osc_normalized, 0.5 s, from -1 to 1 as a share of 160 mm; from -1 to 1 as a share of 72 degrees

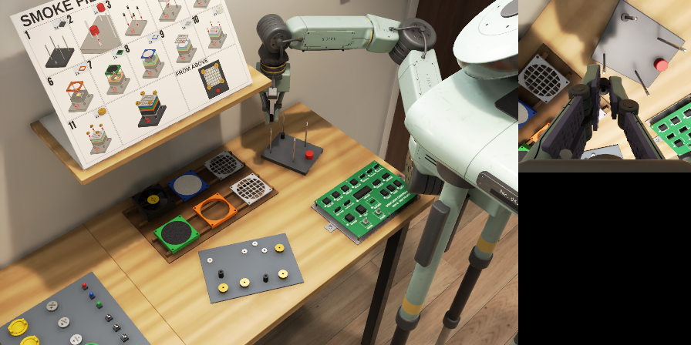R 659 104 155, 0 0 -100, -65 -76 0, 9. Base. Camera -254 884 1164, 54 -44 -71, -62 -78 1

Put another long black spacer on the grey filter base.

[-0.002, 0.000, -0.124, 0.003, -0.006, 0.000, 0.90, 0.000, 0.000, 0.000]
